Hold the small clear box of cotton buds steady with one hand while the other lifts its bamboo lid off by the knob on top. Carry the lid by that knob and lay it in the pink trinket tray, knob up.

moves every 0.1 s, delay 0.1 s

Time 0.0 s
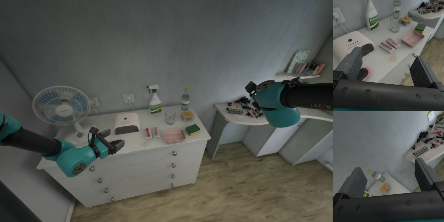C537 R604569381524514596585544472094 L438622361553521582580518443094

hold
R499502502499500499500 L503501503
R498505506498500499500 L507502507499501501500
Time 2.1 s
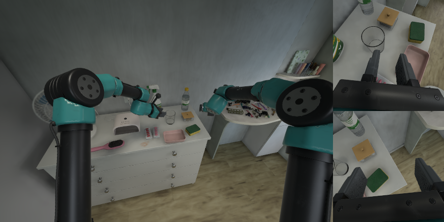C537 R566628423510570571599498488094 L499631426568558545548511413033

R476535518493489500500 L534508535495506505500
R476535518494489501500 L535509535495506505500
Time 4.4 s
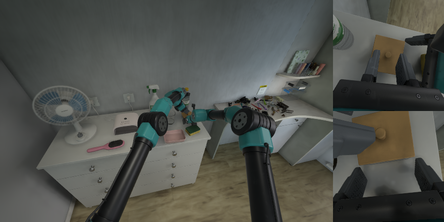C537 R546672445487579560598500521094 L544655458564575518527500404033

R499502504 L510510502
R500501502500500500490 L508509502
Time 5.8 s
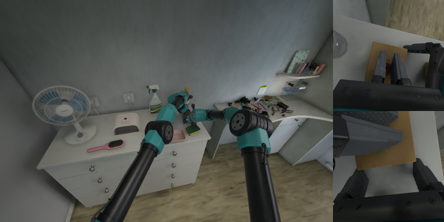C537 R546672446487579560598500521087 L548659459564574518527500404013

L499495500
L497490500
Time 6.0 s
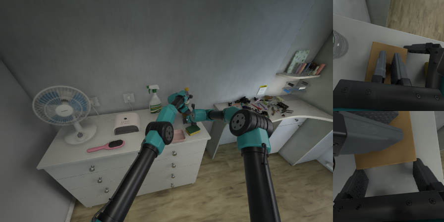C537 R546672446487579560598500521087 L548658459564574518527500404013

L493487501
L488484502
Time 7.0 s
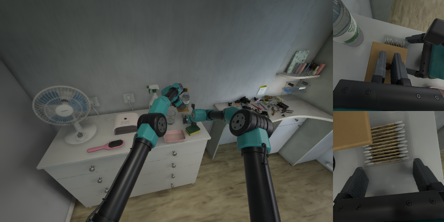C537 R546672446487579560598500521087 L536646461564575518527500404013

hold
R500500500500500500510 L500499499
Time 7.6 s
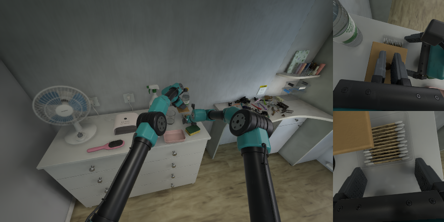C537 R546672446487579560598500521094 L537645459564574518527500404013

R501489495 L503495492
R506482490 L504495488
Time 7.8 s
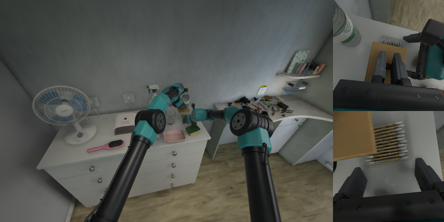C537 R546670445487579560598500521094 L538644458564574518527500404013

R512477484499500500500 L504493485
R523476476498501500500 L505492482500501500500
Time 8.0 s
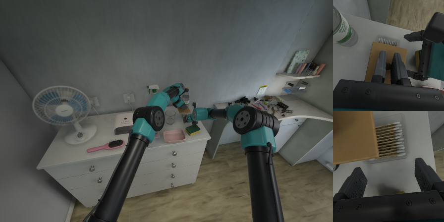C537 R549664442487579560598500521094 L539643454564574518527500404013

R531479470497503500500 L504492478
R536482467496504501500 L502493472
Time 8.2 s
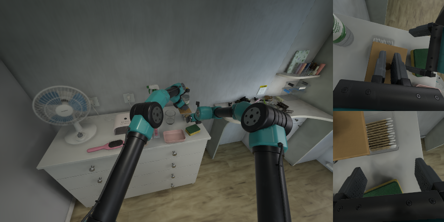C537 R556660435488580558598501519094 L540641450565574518526500404013

R538485465495504501500 L499493468500501501500
R538489467496504501500 L498495465
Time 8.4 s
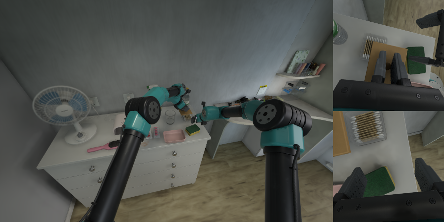C537 R564656427489582556599502515094 L540640442564575518526500403013

R535491471497504500500 L495497462500501500500
R530493475497504500500 L490502459
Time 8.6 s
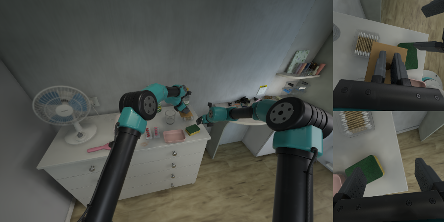C537 R572654421491583555599503512094 L539639434564574518525501403013

R523495480497503500500 L486505458499501500500
R516497487498502500500 L481511458499502500500
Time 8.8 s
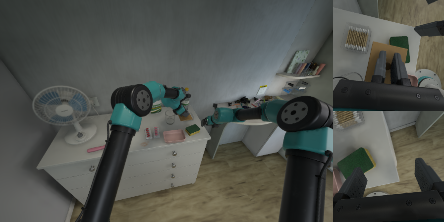C537 R576653417492584553599503510094 L536640427565574517525501403013

R510498492499502500500 L477516460
R505498496 L474521465500502500500
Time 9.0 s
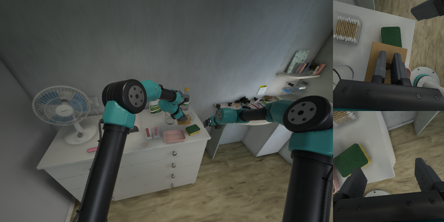C537 R579653415492585553600503509094 L532643418565574516524500403013

L474523473
L476523482
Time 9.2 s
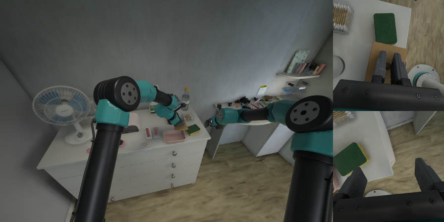C537 R580652414493585552600503508094 L526648411565574516523501403013

L480520489499501501500
L486516494
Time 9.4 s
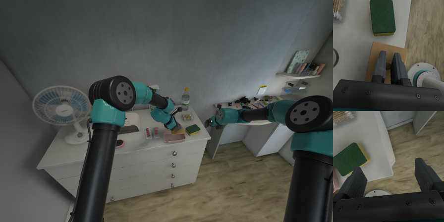C537 R580652414493585552600503508094 L520654407565575515522500402013

L491510497
L496505499
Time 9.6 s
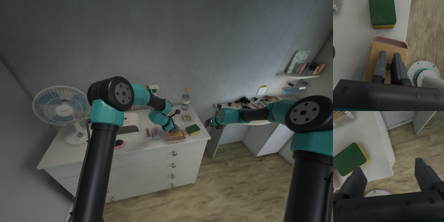C537 R580652414493585552600503508094 L518656406565575515522500402013

hold
hold
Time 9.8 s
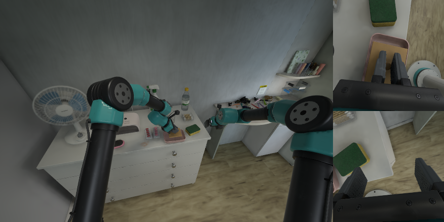C537 R580652414493585552600503508094 L518657406565575515522500402013

hold
L500503500
L500508500
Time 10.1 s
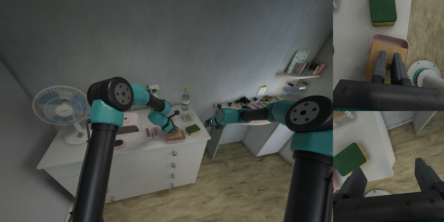C537 R580652414493585552600503508094 L518657406565575515522500402013

L500514500
L500517500
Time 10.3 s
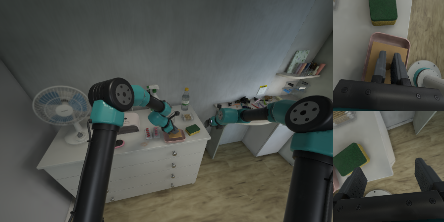C537 R580652414493585552600503508094 L518660406565575514522500402013

L500517500
L500515499
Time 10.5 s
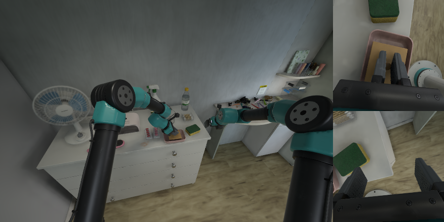C537 R580652414493585552600503508094 L518664406565575514522500402013

L500512500
L500509500
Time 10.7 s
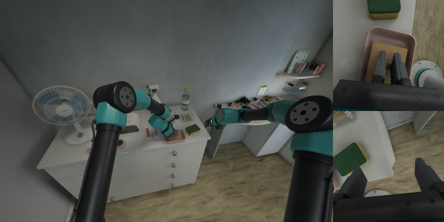C537 R580652414493585552600503508094 L518667406565575515522500402013

L500507500
L500506500
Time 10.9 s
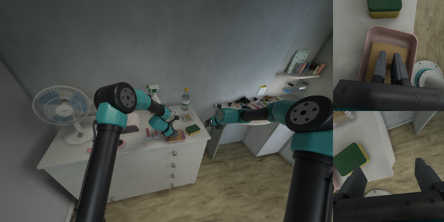C537 R580652414493585552600503508094 L518667406565575515522500402013

L500506500500500500500
hold
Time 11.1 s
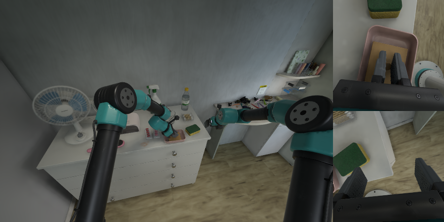C537 R580652414493585552600503508094 L518667406565574515522500402013

hold
L500506500500500500529
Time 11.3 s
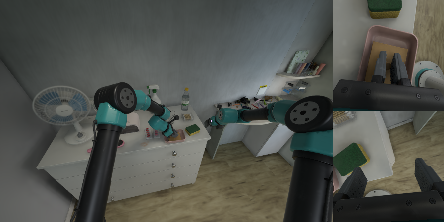C537 R580652414493585552600503508094 L518667406565574515522500402013

hold
hold
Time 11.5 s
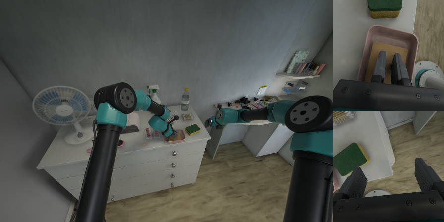C537 R580652414493585552600503508094 L518668406565574515522501402023

hold
hold
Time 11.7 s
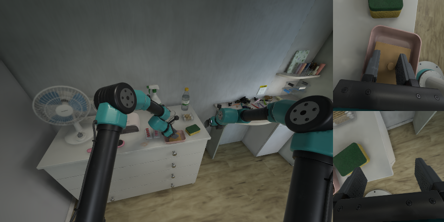C537 R580652414493585552600503508094 L518668406565574515522500402041

hold
L501503499
L500500498
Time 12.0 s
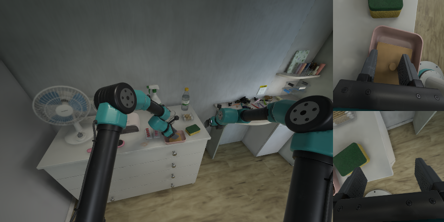C537 R580652414493585552600503508094 L518668406565574515522500402042

L498494498
L493485499
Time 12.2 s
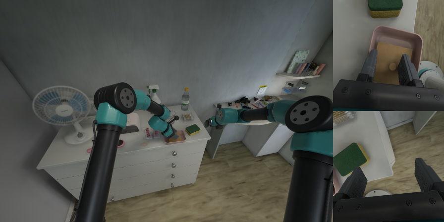C537 R580652414493585552600503508094 L518667406565574515522500402042

L489476498500500500540
L483469496500500500540
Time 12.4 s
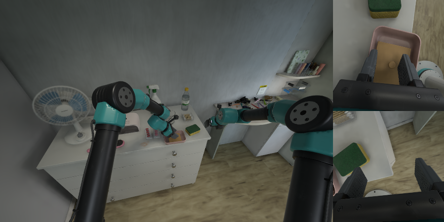C537 R580652414493585552600503508094 L516663405565574515522500402042

L479464495500500500540
L478466495500500500540
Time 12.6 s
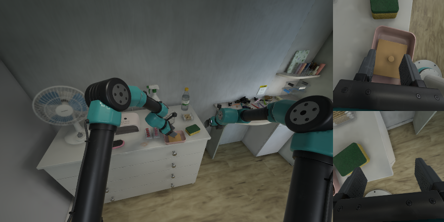C537 R580652414493585552600503508094 L511656404565574515522501402056

L481471496500500500533
L485479497
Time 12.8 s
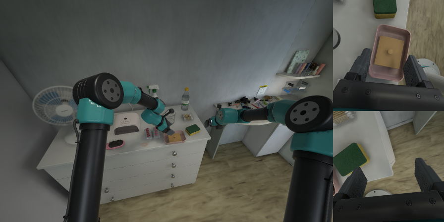C537 R580652414493585552600503508094 L507649403565574515522501403074

L491487498
L496495499
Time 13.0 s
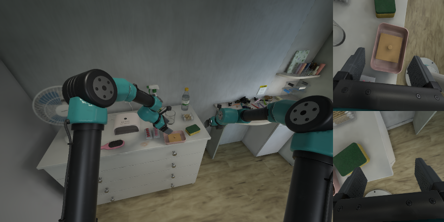C537 R580652414493585552600503508094 L504645403565574515522501402092

L499498500
hold
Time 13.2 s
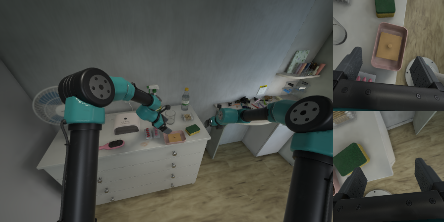C537 R580652414493585552600503508094 L503644403565574515522500402094

hold
hold
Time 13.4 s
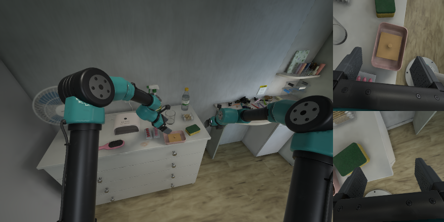C537 R580652414493585552600503508094 L503644403565574515522500402094

hold
hold
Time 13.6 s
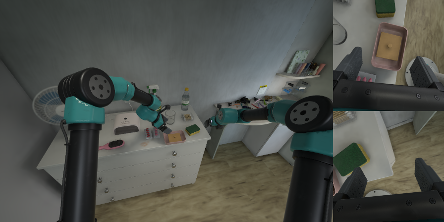C537 R580652414493585552600503508094 L503644403565574515522500402094

hold
hold
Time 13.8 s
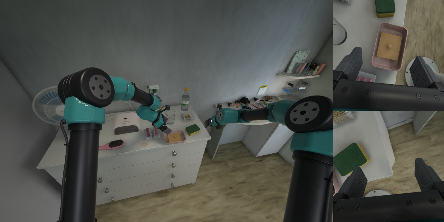C537 R580652414493585552600503508094 L503644403565574515522500402094

hold
hold
